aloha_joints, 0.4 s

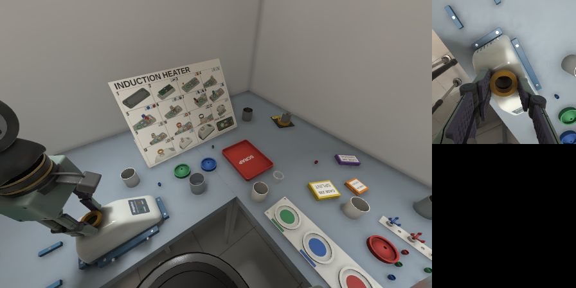R joints -110 104 54 131 56 103 74, 455 180 126, 4 0 -100, 97 -25 4, 37. Torso joints 581. Base. Camera 234 -27 466, 69 -24 -68, -32 -95 0
[-1.912, 1.821, 0.950, 2.292, 0.971, 1.801, 1.287, 0.31, 0.581, 0.000, 0.000, 0.000]

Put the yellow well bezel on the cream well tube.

[-1.920, 1.826, 0.964, 2.300, 0.976, 1.783, 1.294, 0.28, 0.581, 0.000, 0.000, 0.000]
